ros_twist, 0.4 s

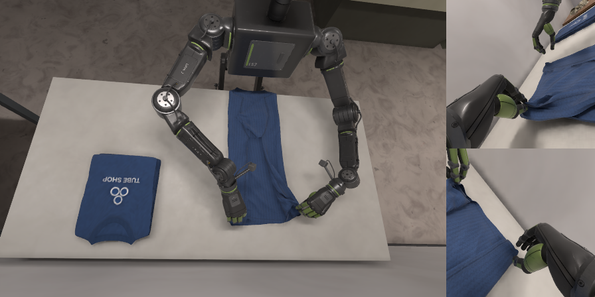R 660 -93 889, 17 7 -98, 90 39 18, 22, tips 15 29 124, 21 65 125, 4 65 125, -13 66 121, -28 67 110. L 651 176 877, 30 -36 -88, -56 68 -47, 0, tips 15 -37 126, 21 -51 126, 4 -48 126, -13 -47 122, -28 -49 109. Base. Camera 684 -230 1740, -31 9 -95, -1 100 10

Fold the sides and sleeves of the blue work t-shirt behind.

right_twist: {linear: {x: 0.001, y: -0.014, z: 0.003}, angular: {x: 0.00, y: 0.00, z: 0.00}}
right_gripper: {position: 0.022}
right_thumb: {thumb_x: 0.000, thumb_y: 0.000, thumb_z: 0.000}
right_index: {index_x: 0.000, index_y: 0.000, index_z: 0.000}
right_middle: {middle_x: 0.000, middle_y: 0.000, middle_z: 0.000}
right_ring: {ring_x: 0.000, ring_y: 0.000, ring_z: 0.000}
right_little: {little_x: 0.000, little_y: 0.000, little_z: 0.000}
left_twist: {linear: {x: 0.037, y: -0.057, z: 0.017}, angular: {x: 0.04, y: 0.02, z: 0.09}}
left_gripper: {position: 0.000}
left_thumb: {thumb_x: 0.000, thumb_y: 0.000, thumb_z: 0.000}
left_index: {index_x: 0.000, index_y: 0.000, index_z: 0.000}
left_middle: {middle_x: 0.000, middle_y: 0.000, middle_z: 0.000}
left_ring: {ring_x: 0.000, ring_y: 0.000, ring_z: 0.000}
left_little: {little_x: 0.000, little_y: 0.000, little_z: 0.000}
cmd_vel: {linear: {x: 0.000, y: 0.000}, angular: {z: 0.000}}
